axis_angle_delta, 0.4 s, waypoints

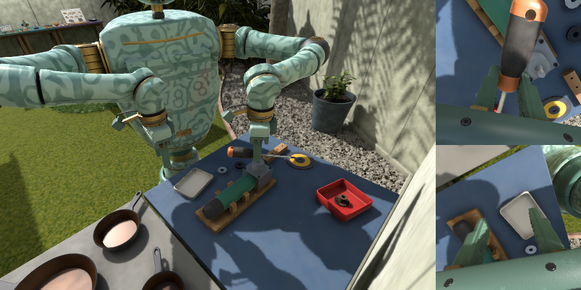R 341 -117 185, -1 0 -100, -99 -11 1, 51. L 448 132 179, 0 -1 -100, -85 53 0, 24. Base. Camera 874 -168 585, -75 32 -58, 42 91 -5

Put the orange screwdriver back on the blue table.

right position: -0.1 0.0 0.0; rotation: -0.24 -0.63 0.74 0.7
left position: -0.1 0.0 0.1; rotation: -0.10 -0.99 0.13 0.1; gripper: 0.0
base: 0.6 -2.9 -7.7
